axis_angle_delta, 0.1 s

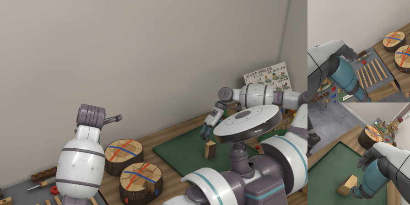R 613 -303 160, 0 2 -100, -13 99 2, 61, tips 21 17 153, 29 99 155, 5 99 154. L 433 477 515, 0 0 -100, -100 0 0, 119, tips 21 14 152, 30 -130 154, 6 -130 154. Base. Camera -607 812 1368, 73 -44 -52, -52 -85 -1

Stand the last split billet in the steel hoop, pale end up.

right position: 0.0 -0.1 -2.8; rotation: -0.30 0.93 -0.21 0.1; gripper: 6.1; thumb: 0.0 0.0 0.0; index: 0.0 0.0 0.0
left position: 0.0 0.0 0.0
base: 0.0 0.0 0.0
